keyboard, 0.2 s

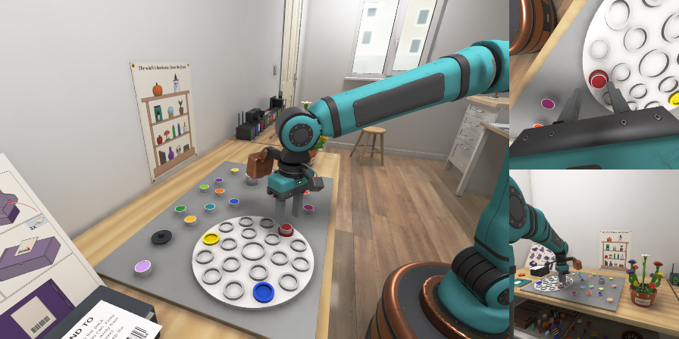R 92 354 492, 0 100 0, -79 0 -62, 46. Camera 417, 1 42 91, 100 -2 0

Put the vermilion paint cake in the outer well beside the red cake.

> d17 r4 w38 e3
